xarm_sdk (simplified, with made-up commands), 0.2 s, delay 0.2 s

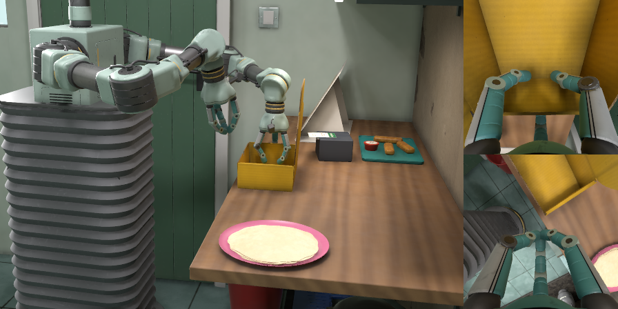R 490 -115 179, 16 26 -95, 50 -85 -15, 0, tips 0 -9 146, 7 2 147, -6 3 146. L 591 139 29, 0 -3 -100, -86 -52 2, 38, tips 0 27 146, 23 -13 146, -23 -13 146. Base. Camera 808 -1656 558, -18 94 -28, 98 20 2
right.set_servo_cartesian([490.0, -114.8, 178.5, -170.8, -15.6, 28.0])
right.set_gripper_position(0)
right.move_thumb(0.0, -8.8, 146.3)
right.move_index(6.9, 2.2, 146.6)
right.move_middle(-6.0, 3.0, 145.9)
left.set_servo_cartesian([591.2, 138.7, 28.6, 179.0, -1.4, -58.8])
left.set_gripper_position(226)
left.move_thumb(0.0, 27.0, 146.5)
left.move_index(23.4, -13.1, 146.2)
left.move_middle(-23.5, -13.3, 146.1)
base.move(0.0, 0.0, 0.0)

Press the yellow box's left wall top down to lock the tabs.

right.move_thumb(0.0, -5.2, 144.4)
right.move_index(1.9, -1.4, 143.7)
right.move_middle(-1.9, 1.4, 143.9)
left.set_servo_cartesian([593.4, 141.0, 88.7, 178.7, -2.1, -58.0])
left.set_gripper_position(189)
left.move_thumb(0.0, 23.1, 146.0)
left.move_index(19.4, -11.6, 145.7)
left.move_middle(-20.0, -11.8, 145.6)
base.move(0.0, -0.1, 0.0)
